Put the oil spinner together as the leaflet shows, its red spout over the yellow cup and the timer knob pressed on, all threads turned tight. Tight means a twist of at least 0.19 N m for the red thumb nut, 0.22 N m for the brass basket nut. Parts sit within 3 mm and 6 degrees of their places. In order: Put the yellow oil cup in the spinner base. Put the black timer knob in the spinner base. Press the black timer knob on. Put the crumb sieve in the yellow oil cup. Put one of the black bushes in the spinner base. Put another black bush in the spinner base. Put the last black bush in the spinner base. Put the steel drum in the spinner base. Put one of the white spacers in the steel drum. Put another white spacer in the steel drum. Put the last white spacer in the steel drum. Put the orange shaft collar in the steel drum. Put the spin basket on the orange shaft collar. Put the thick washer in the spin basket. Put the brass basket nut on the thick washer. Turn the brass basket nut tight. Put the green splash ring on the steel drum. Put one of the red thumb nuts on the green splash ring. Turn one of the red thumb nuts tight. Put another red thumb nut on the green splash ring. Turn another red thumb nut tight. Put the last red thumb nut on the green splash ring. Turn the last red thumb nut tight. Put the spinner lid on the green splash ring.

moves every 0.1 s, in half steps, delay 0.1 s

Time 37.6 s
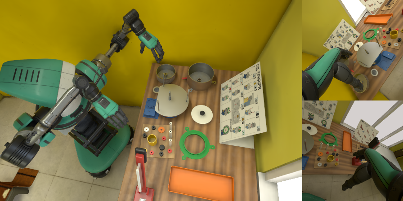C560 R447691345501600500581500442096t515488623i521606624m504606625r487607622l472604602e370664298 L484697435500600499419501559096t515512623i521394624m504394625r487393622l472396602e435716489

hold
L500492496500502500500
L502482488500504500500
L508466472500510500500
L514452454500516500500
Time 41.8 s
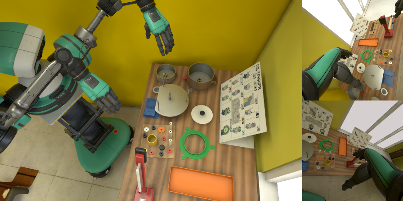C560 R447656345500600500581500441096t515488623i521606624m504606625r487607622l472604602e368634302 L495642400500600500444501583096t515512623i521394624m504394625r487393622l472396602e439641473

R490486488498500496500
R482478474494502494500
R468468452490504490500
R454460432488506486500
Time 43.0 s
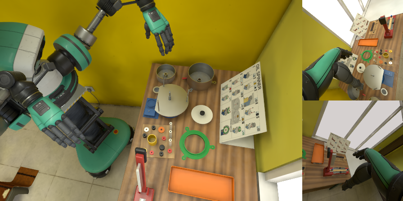C560 R424641306524594478570467437096t515488623i521606624m504606625r487607622l472604602e335638282 L495642400500600499444501583096t515512623i521394624m504394625r487393622l472396602e439641473

R440494410486508484500
R446502418486508486500
R460508440490506490500e436534492
R474508462494502494500
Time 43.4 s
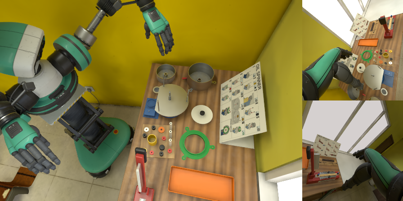C560 R413639287533588467563453438096t515488623i521606624m504606625r487607622l472604602e318648276 L495642400500600500444501583096t515512623i521394624m504394625r487393622l472396602e439641473

R488504484496502496500
hold
R502500500
hold
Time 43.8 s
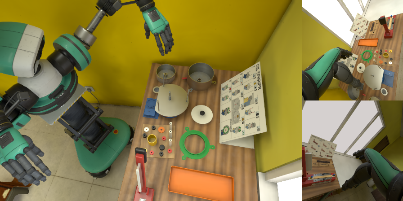C560 R409640282536586464560449438096t515488623i521606624m504606625r487607622l472604602e312651275 L495642400501600500444501583096t515512623i521394624m504394625r487393622l472396602e439641473

hold
B502499503
B508495512
B516490523
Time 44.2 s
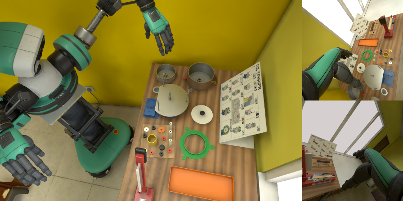C560 R410640282535586464560449438096t515488623i521606624m504606625r487607622l472604602e313651275 L495642400501600500444501583096t515512623i521394624m504394625r487393622l472396602e439641473

B524485535
B531482545
B537479553
B541477558
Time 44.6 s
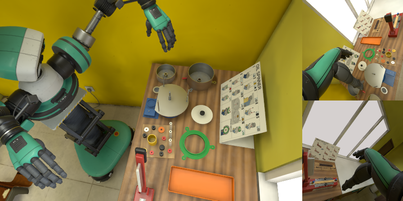C560 R423640279539586467565449444096t515488623i521606624m504606625r487607622l472604602e328651263 L497641404501600499437501578096t515512623i521394624m504394625r487393622l472396602e435641472

B543476561
B543476561
B541477559
B537479554
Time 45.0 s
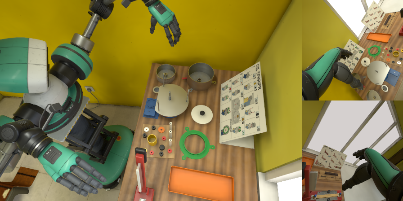C560 R450640275543586474574449455096t515488623i521606624m504606625r487607622l472604602e358651244 L502642410501600500425501566096t515512623i521394624m504394625r487393622l472396602e430641467

B532482546
B525486535
B517490524
B508495512
